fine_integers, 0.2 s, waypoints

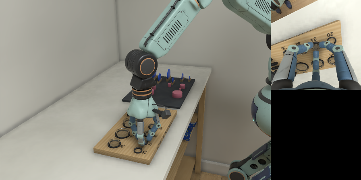R 389 417 38, 0 0 -100, 77 64 0, 19, tips 0 -17 147, 16 9 147, -15 9 147. Base. Camera 122 1093 504, 36 -85 -38, -93 -38 -4
38892,41662,3761,13259,28468,-41,1944,0,-1693,14679,1586,932,14697,-1519,935,14662,0,0,0

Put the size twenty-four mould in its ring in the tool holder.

38867,41640,3798,13131,28517,-6,2609,0,-2016,14695,1893,1134,14703,-1834,1145,14677,-1,11,3
